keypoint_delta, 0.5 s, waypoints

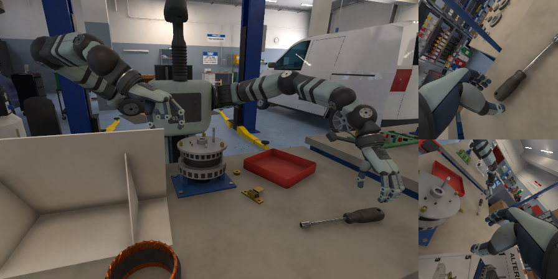R -106 141 506, 21 98 -3, 97 -21 -10, 57, tips 13 5 105, 20 75 106, 5 74 106, -8 34 55. L 429 306 480, 0 100 0, -15 0 99, 53, tips 13 -7 105, 17 -73 106, 4 -73 105, -10 -74 102. Base. Camera 384, 0 33 95, 100 -1 0

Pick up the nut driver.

R500500501504498498495501501i500500500m500500500r500500499 L506508493501500503502499494t500502500i500500500m500500500r500499500 B500500500
